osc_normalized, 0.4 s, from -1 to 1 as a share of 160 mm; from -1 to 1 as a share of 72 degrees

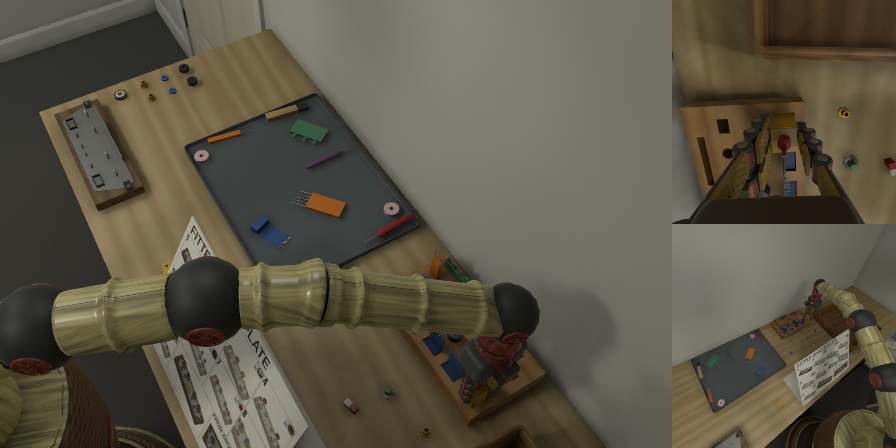R 860 -118 77, 0 1 -100, -96 -29 0, 29. Base. Camera 532 -506 1196, 12 57 -81, 98 -22 -1

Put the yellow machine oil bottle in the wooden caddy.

[0.006, 0.002, -0.062, -0.002, -0.002, -0.006, 0.33, 0.000, 0.000, 0.000]
